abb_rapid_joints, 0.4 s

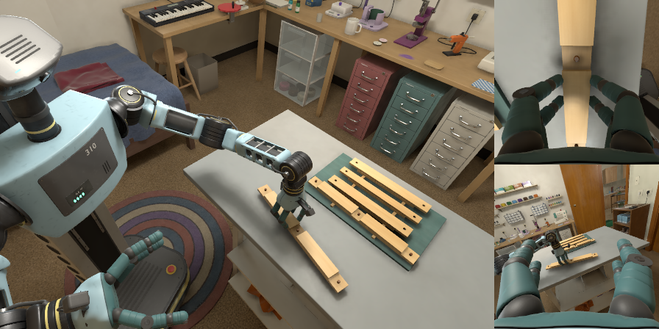R joints 22 31 13 133 -101 69 -86, 479 -167 1150, 66 75 -7, 72 -65 -24, 112, tips 19 -66 131, 19 66 131, -19 66 131, -19 -66 131. L joints 63 25 -45 62 -127 99 -105, 612 232 843, 7 -5 -100, -60 -80 0, 34, tips 19 25 131, 19 -26 132, -19 -25 132, -19 25 132. Torso joints 616. Base. Camera 659 -296 1625, -24 64 -73, 92 38 3
T_ROB_R: MoveAbsJ [22.2,30.7,12.8,133.1,-101.4,68.6,-86.4], vmax, fine, tool0;
T_ROB_R: g_MoveTo 111.7;
T_ROB_R: Set_thumb [18.6,-65.9,131.2];
T_ROB_R: Set_index [18.6,65.7,131.2];
T_ROB_R: Set_middle [-18.6,65.7,131.2];
T_ROB_R: Set_ring [-18.6,-65.7,131.2];
T_ROB_L: MoveAbsJ [62.7,25.1,-44.7,61.8,-127.1,98.9,-105.0], vmax, fine, tool0;
T_ROB_L: g_MoveTo 34.4;
T_ROB_L: Set_thumb [18.6,25.0,131.2];
T_ROB_L: Set_index [18.6,-25.6,131.9];
T_ROB_L: Set_middle [-18.6,-25.4,131.8];
T_ROB_L: Set_ring [-18.6,25.4,131.6];
Set_torso [615.8];
Set_base [0.0,0.0,0.0];

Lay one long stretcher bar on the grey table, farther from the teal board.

T_ROB_L: MoveAbsJ [66.2,25.3,-44.3,62.6,-125.7,102.8,-104.3], vmax, fine, tool0;
T_ROB_L: g_MoveTo 19.4;
T_ROB_L: Set_thumb [18.6,12.7,127.7];
T_ROB_L: Set_index [18.6,-8.6,127.0];
T_ROB_L: Set_middle [-18.6,-8.5,126.9];
T_ROB_L: Set_ring [-18.6,8.8,126.8];
Set_base [-0.1,0.1,0.0];
